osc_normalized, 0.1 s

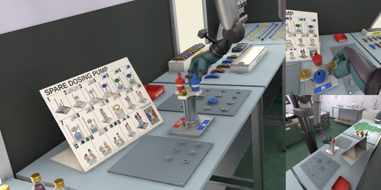R 486 -47 966, 28 37 -88, 80 -61 0, 12, tips 15 27 124, 15 65 125, 6 43 71, -10 40 63, -21 39 57. Base. Camera -13 1119 1369, 50 -80 -32, -86 -49 -13

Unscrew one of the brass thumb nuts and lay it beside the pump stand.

[0.005, -0.008, 0.002, 0.000, -0.004, 0.262, 1.00, -0.002, 0.014, -0.005, 0.000, -0.005, -0.006, 0.000, 0.000, 0.000, 0.000, 0.000, 0.000, 0.000, 0.000, 0.000, 0.000, 0.000, 0.000]
